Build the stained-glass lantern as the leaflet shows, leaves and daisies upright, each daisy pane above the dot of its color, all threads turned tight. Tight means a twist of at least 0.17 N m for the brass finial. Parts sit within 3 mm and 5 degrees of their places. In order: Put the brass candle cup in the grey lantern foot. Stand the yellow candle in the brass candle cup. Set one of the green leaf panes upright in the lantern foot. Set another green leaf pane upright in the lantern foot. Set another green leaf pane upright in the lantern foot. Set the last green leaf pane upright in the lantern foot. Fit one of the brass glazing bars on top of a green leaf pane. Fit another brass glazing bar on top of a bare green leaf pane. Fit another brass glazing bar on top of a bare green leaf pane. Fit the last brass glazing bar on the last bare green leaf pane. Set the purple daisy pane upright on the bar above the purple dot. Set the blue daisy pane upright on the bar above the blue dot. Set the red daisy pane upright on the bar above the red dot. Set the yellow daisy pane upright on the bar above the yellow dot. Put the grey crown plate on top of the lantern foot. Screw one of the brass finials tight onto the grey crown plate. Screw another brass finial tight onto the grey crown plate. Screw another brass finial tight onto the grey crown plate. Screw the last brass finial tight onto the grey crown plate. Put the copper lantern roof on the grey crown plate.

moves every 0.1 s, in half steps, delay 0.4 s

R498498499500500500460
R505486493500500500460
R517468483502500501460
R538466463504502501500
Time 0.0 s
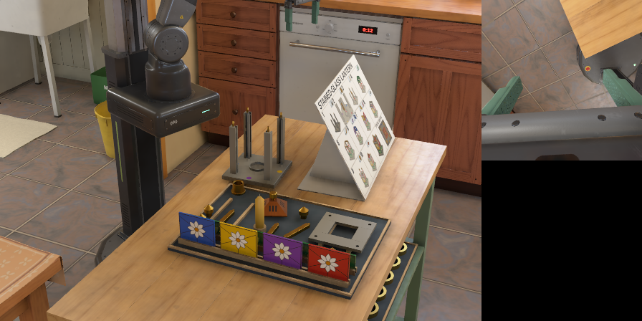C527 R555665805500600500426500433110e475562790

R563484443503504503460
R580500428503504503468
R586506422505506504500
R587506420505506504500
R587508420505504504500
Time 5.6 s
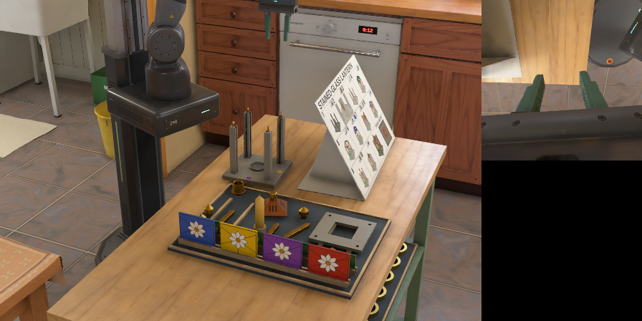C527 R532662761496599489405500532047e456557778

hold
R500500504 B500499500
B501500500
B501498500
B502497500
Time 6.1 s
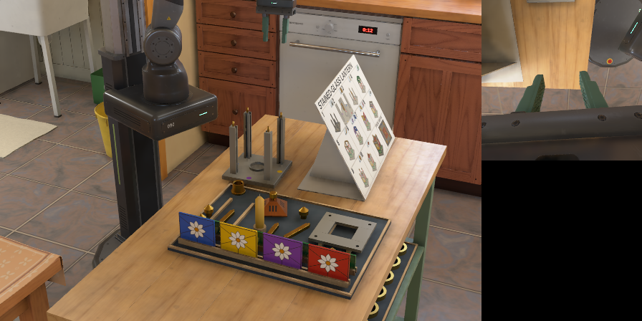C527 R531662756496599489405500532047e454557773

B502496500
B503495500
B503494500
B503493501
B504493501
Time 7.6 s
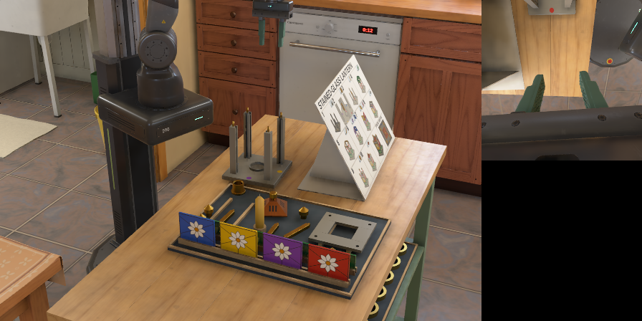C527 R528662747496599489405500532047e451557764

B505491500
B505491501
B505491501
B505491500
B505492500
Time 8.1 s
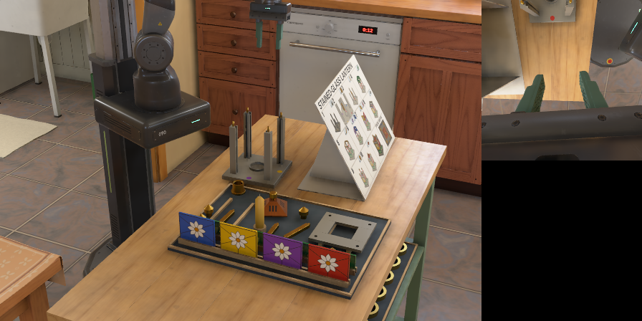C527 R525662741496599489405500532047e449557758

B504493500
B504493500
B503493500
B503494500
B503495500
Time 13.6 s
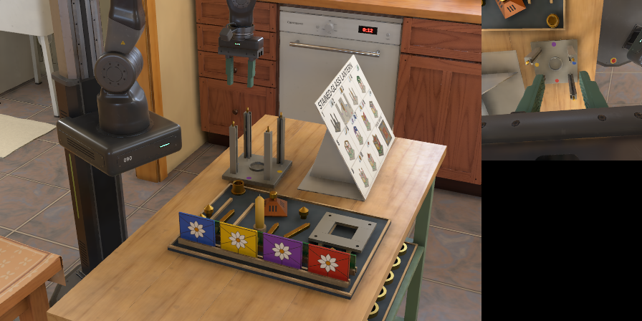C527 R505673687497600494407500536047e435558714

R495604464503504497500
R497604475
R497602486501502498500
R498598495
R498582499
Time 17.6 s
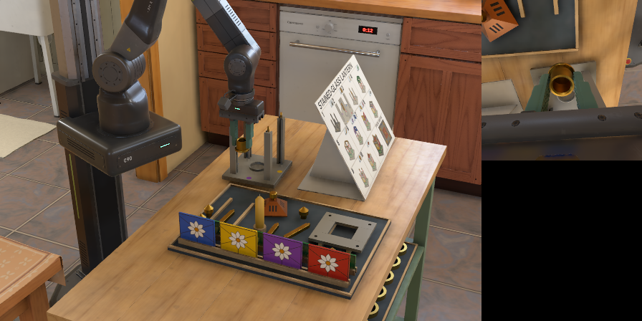C527 R507706676500600500409500542031e468569702

R517510539
R505528515
R501522503
R498506499501500498500
hold
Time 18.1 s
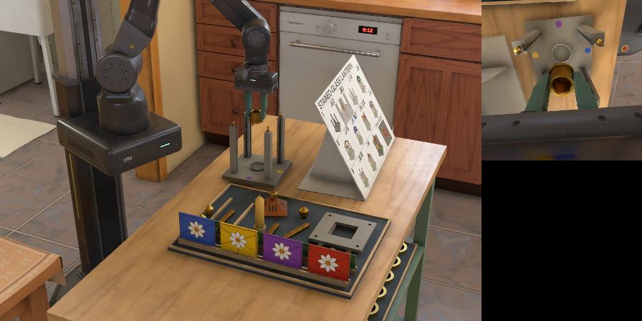C527 R516698698499600499408500538031e462566715

hold
hold
hold
R500530500
R500562500
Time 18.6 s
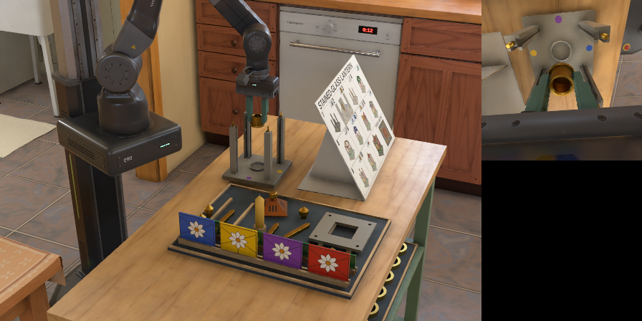C527 R516701699500600500408500538031e465567716

R501582498
R499584497
R498586499
R498582499
R498566499
R496546499
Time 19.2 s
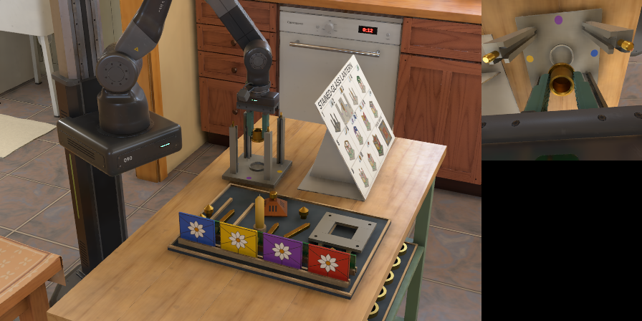C527 R517715699500600500408500538031e476573716

R496530500
R497520501
R498510499
R498502499
hold
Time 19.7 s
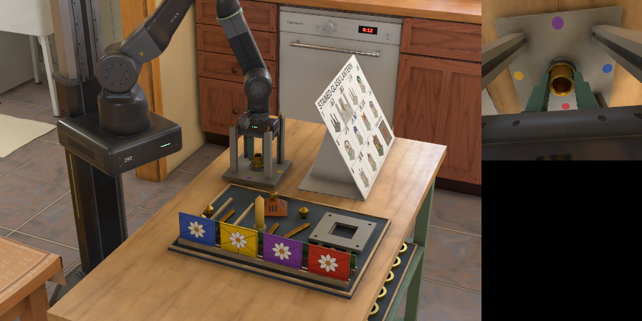C527 R517733699500600500408500538031e493586715

hold
R498500499500500500512
hold
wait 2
R498482499
R497450501
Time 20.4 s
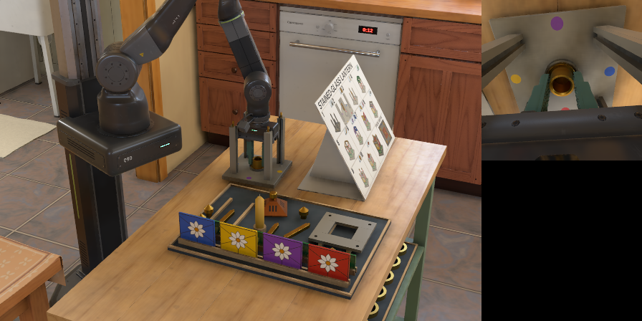C527 R517735699500600500408500538031e496588715

R497420501
R497402501
R497394497
R498392493
R499396480500500500497
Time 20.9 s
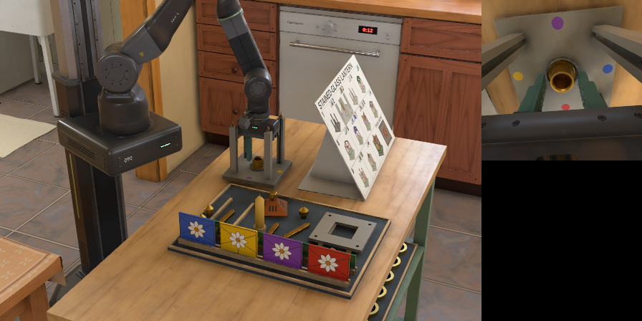C527 R517731699500600500408500538043e492584715

R499406459
R498430428
R498462400499502502500
R500490384499504502500
R500510380
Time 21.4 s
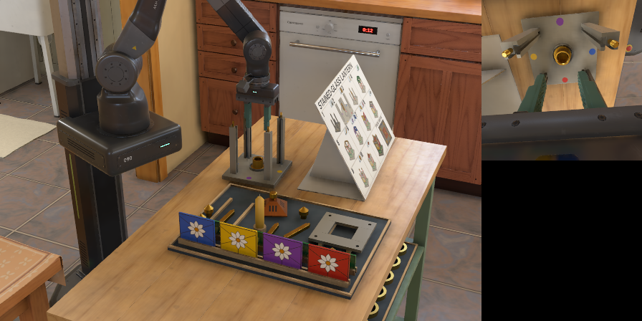C527 R517703697500600500408500538043e467568715

R498520379498502499500
R498522379498502499500
R500522380
R499524382498502499500
R499524382
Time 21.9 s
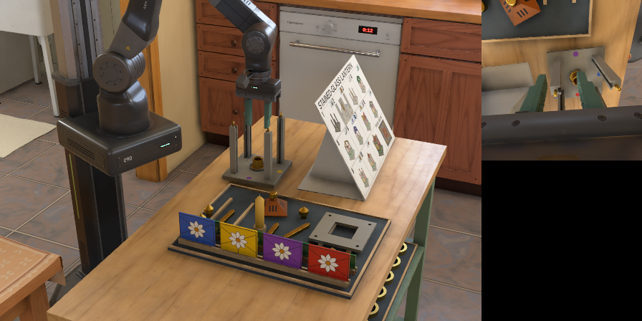C527 R517694672499600501408499540040e463567703

R497522381498502499500
R498522390
R497522404500502500500
R499526431
R499536465
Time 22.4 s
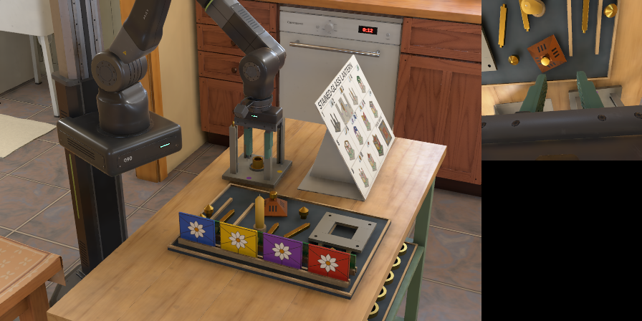C527 R516700639500600500409500541040e471575685

R499532491
R500516500
hold
hold
R499524502
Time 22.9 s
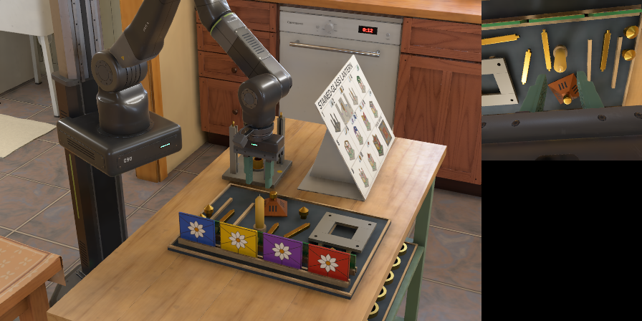C527 R516708617500600501410499543040e476585670

R499546502
R500552500
R500542500498502499500
R499534502
R499528504500500500460
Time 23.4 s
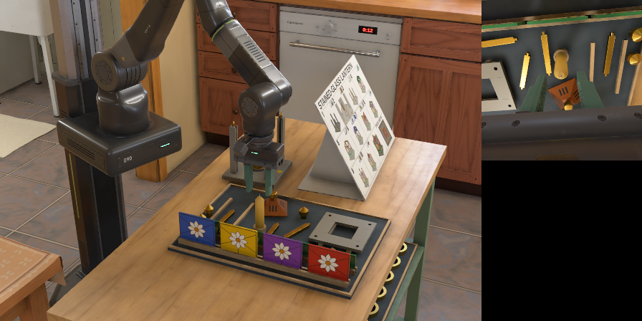C527 R516714617500600500410500543040e478587669

R497514501
hold
hold
R499500502
hold
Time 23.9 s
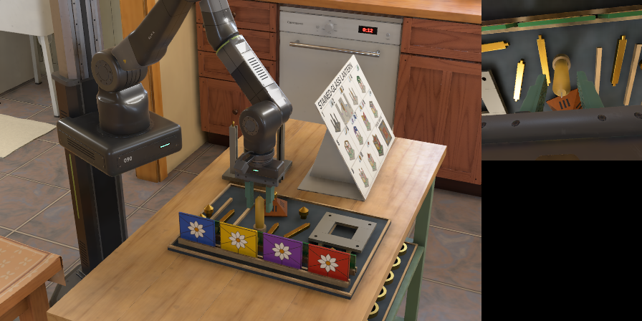C527 R516724617500600500410500543040e483593665

R499494502
R499474502
R497452501
R496438505
R490438513
R478440539
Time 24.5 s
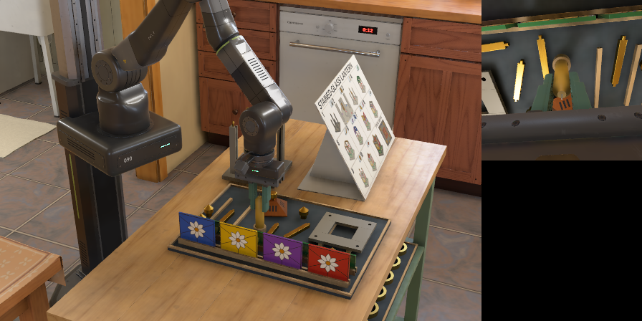C527 R516723617500600500410500543021e483593665

R466442564
R457442586500498500500
R457448599
R466458609500498500500
R480470617
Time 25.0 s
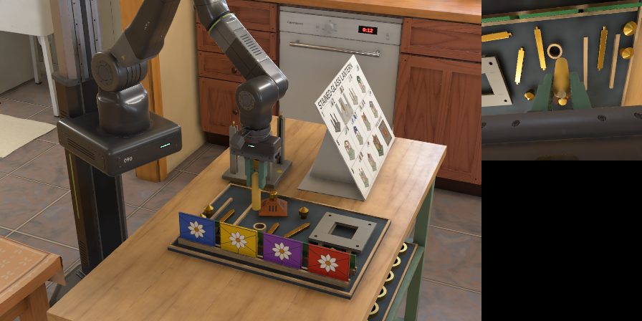C527 R513708623500600500410500543021e475583672

R497482621502498501500
R509492624502496501500
R521500622
R525506622
R531510619503498499500
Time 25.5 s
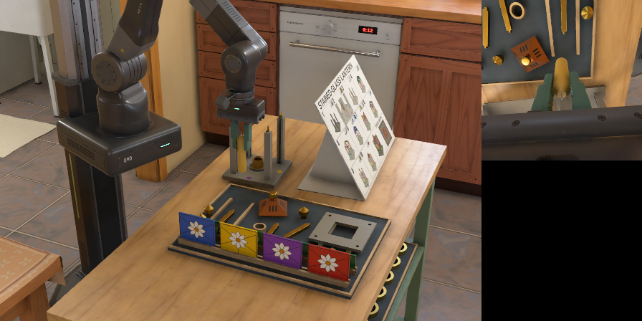C527 R505697651500600499409500542021e462569692

R533512618
R529512606500498500500
R524516587500498500500
R516528553
R506536522
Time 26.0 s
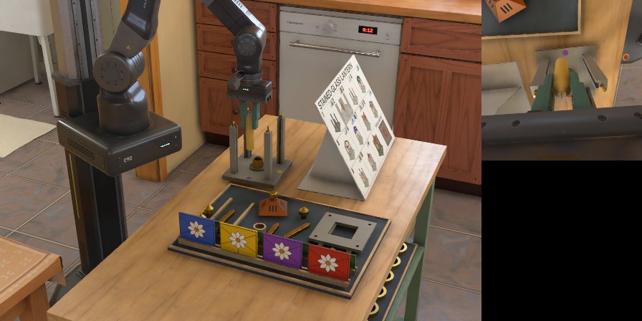C527 R512698683500600500408500539021e461566707

R500526504
hold
hold
hold
R499524497
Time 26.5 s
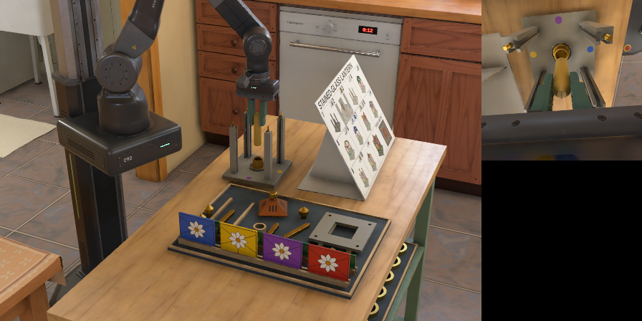C527 R517704699500600500408500539021e467568716

R499548497
R498548499
R498532499
R498522499
R498520499
R498518499
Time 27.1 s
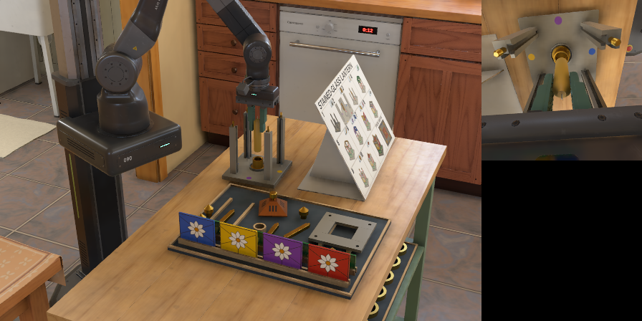C527 R517710699500600500408500539021e473571716

R498518499
R498518499
R498518499
hold
hold
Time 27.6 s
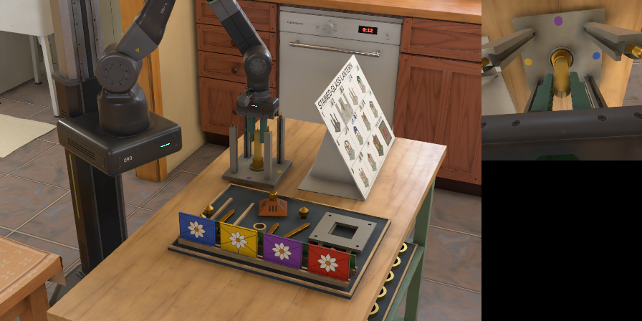C527 R517717699500600500408500539021e480575716

hold
hold
R498500499500500500514
hold
hold
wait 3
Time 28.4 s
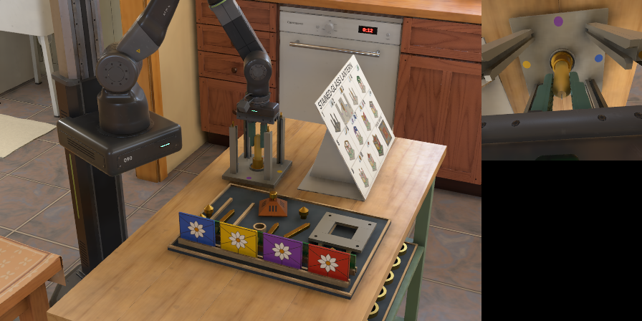C527 R517721699500600500408500539021e483577715

R497494501
R497466501
R497436497500498500486
R492426486500492500500
R486438471500486500500
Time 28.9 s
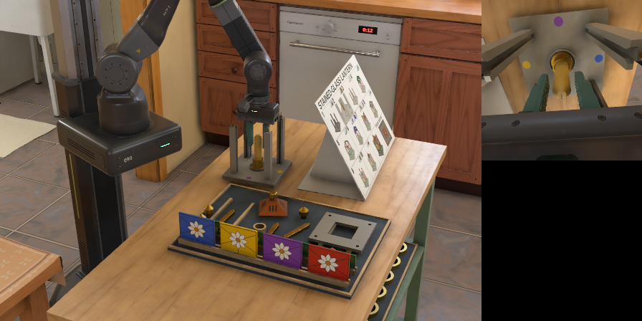C527 R517721699500600500408500539035e483577715

R476468441500472500500
R465496413500456500500
R457510395500446500500
R452514387500442500500
R451516384499440502500
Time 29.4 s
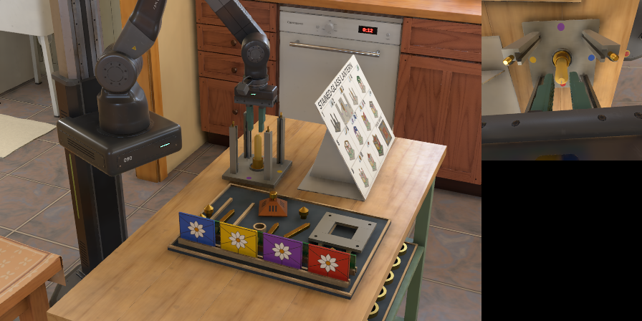C527 R515706695500600500405500531021e470569714

R452516382497440501500
R452516382498440499500
R452514382500440500500
R452514382500440500500
R452516382498440499500
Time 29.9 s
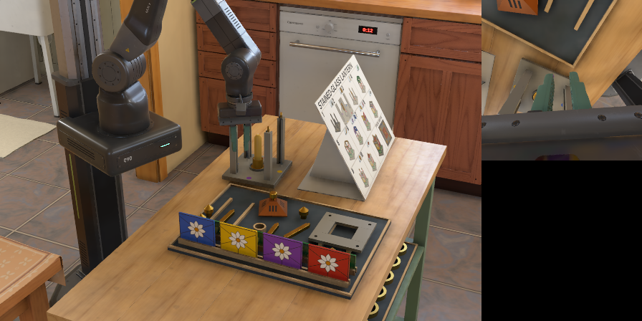C527 R503709666500600500402500480021e468570699

R452516382497440501500
R454514387497442501500
R461516403498450499500
R467518425498460499500
R481528454497476501500
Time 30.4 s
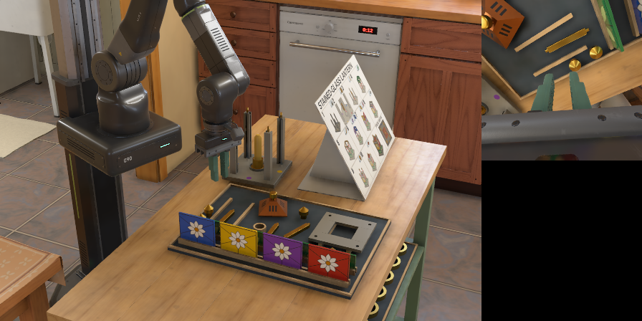C527 R490713634500600501427501432021e466575678

R493534480499490502500
R497524497
R499508502
R499500502498500499500
hold
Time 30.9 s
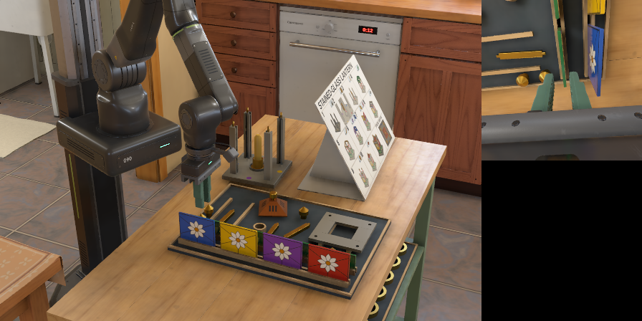C527 R482719614500600500456500410021e464582662

hold
R499518502
R499538504500498500500
R497540503
R497530501
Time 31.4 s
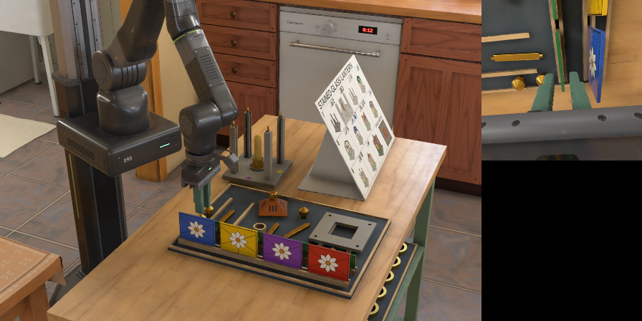C527 R482722614500600500456500410021e465584660

R497524501
R499522502500500500480
hold
R499502502
hold
